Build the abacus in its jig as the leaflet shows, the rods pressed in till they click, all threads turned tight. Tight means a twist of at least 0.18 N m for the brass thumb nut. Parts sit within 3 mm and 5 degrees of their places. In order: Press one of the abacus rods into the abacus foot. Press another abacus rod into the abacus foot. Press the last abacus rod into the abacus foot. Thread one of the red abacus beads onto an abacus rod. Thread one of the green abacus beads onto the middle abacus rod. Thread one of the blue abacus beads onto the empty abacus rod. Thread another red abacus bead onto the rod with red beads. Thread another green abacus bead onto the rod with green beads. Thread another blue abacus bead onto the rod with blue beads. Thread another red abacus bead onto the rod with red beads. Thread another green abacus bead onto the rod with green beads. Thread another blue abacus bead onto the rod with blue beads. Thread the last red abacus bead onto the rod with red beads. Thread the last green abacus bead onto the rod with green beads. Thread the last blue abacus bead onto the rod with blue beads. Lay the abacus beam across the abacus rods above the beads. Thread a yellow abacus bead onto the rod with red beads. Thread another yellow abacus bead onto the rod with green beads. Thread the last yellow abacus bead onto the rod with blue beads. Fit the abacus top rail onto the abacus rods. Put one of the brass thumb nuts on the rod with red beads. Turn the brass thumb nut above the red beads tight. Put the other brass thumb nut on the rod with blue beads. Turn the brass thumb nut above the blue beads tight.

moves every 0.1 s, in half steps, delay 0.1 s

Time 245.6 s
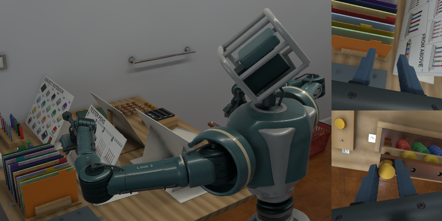C523 R577706674500600500421500562026e645638643 L413680584462571560585500553035e455645479

R500500500500602500500
R500500500500564500500
hold
R500500500500504500500
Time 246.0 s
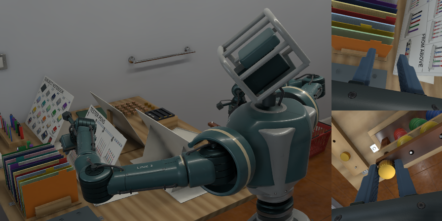C523 R577706674500600500477500597026e645639643 L413680584462571560585500553035e455645479

hold
hold
R500500500500500500510
R500500500500500500505
hold
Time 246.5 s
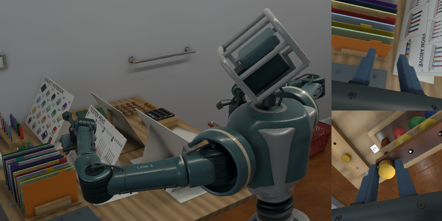C523 R577706674500600500477499597026e645639643 L413680584462571560585500553035e455645479

hold
R500500500500492500500
R500500500500458500500
R500500500500420500500
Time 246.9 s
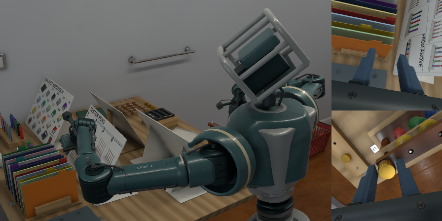C523 R577706674500600500475499597031e645639643 L413680584462571560585500553035e455645479

R500500500500396500500
R500500500500392500500
R500500500500394500500
R500500500500394500500
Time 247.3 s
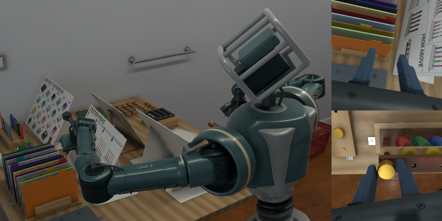C523 R577706674500600500416500554031e645639643 L413680584462571560585500553035e455645479

R500500500500392500500
R500500500500392500500
R500500500500392500500
R500500500500392500500
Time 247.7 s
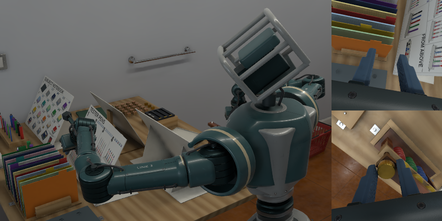C523 R577706674500600500402500480031e645639643 L413680584462571560585500553035e455645479

R500500500498392501500
R500500500498392501500
R500500500500394500500
R500500500500394500500e501494502
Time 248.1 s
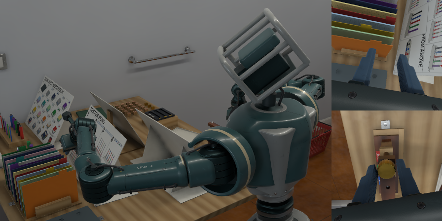C523 R577706674500600500436500423031e645640643 L413680584462571560585500553035e455645479

R500500500500392500500
R500500500501394502500
R499502498500394500500
R500500500498392501500
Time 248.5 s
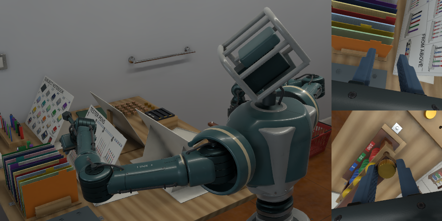C523 R577707674500600501516501401031e645639643 L413680584462571560585500553035e455645479

R500500500498390501500
R500500500500394500500
R500500500500392500500
R500500500500392500500
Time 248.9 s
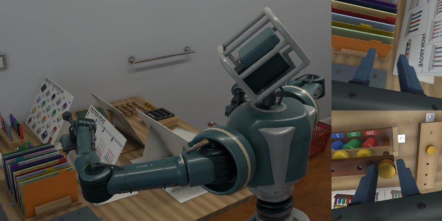C523 R577707674500600500580500440031e645639643 L413680584462571560585500553035e455645479

R500500500500392500500
R500500500500400500500
R500500500498436501500
R500500500498474501500
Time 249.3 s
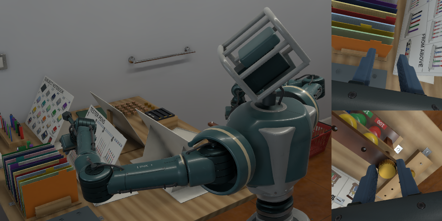C523 R577707674500600500600500509031e645639643 L413680584462571560585500553035e455645479

R500500500500496500500
R500500500500500500492
hold
hold
